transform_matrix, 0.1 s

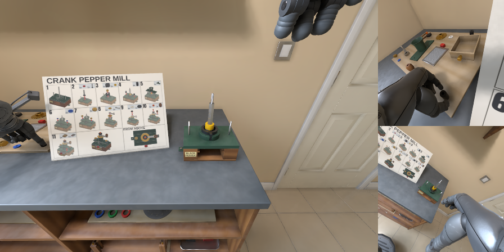R 304 -88 386, -3 0 -100, 100 0 -3, 96, tips 15 -12 123, 21 106 124, 4 106 125, -13 107 122, -28 104 102. L 648 587 39, 22 -13 -97, -49 -87 0, 16, tips 15 -26 124, 15 -69 126, 6 -43 74, -10 -40 66, -21 -39 59. Base. Head 0 17. Camera 214 2 369, 86 0 -52, 0 -100 0
right matrix: 0.000 1.000 -0.026 0.304 1.000 0.000 -0.001 -0.088 -0.001 -0.026 -1.000 0.386; gripper: 0.096; thumb: 0.015 -0.012 0.123; index: 0.021 0.106 0.124; middle: 0.004 0.106 0.125; ring: -0.013 0.107 0.122; little: -0.028 0.104 0.102
left matrix: 0.842 -0.491 0.224 0.648 -0.473 -0.871 -0.130 0.587 0.259 0.003 -0.966 0.039; gripper: 0.016; thumb: 0.015 -0.026 0.124; index: 0.015 -0.069 0.126; middle: 0.006 -0.043 0.074; ring: -0.010 -0.040 0.066; little: -0.021 -0.039 0.059
base: 0.000 0.000 0.000
head: -0.001 0.297

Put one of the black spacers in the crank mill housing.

right matrix: 0.000 1.000 -0.027 0.304 1.000 0.000 -0.002 -0.087 -0.002 -0.027 -1.000 0.386
left matrix: 0.842 -0.491 0.223 0.648 -0.473 -0.871 -0.130 0.587 0.258 0.004 -0.966 0.039; gripper: 0.009; thumb: 0.015 -0.030 0.124; index: 0.015 -0.063 0.126; middle: 0.006 -0.044 0.074
head: 0.000 0.299
